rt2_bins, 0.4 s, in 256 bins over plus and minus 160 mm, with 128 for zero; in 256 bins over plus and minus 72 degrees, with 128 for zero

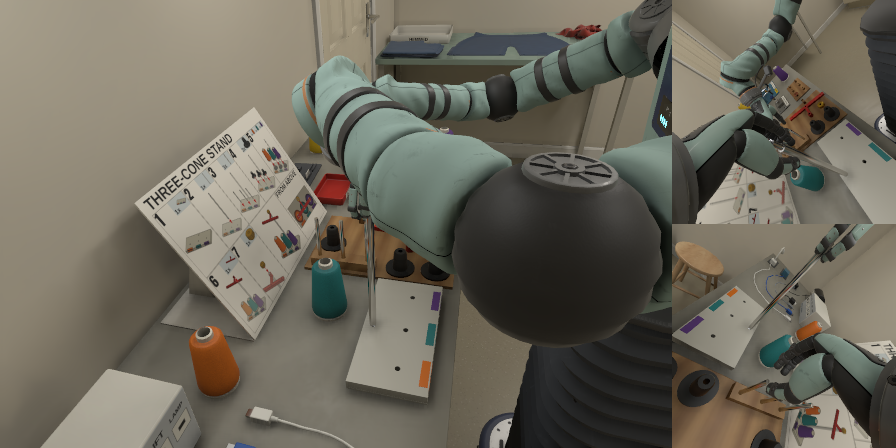R 505 -50 146, 0 1 -100, 24 97 1, 20, tips 12 23 104, 20 55 105, 6 56 105. L 458 112 261, -1 1 -100, -8 100 1, 14, tips 12 -26 104, 21 -53 105, 5 -53 105. Base. Camera 325 627 587, 28 -78 -55, -95 -29 -7

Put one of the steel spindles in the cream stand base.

0 128 128 128 128 128 128 193 128 128 128 128 128 128 128 128 128 127 128 127 128 128 207 204 128 129 128 127 127 128 128 128 128 128 128 128
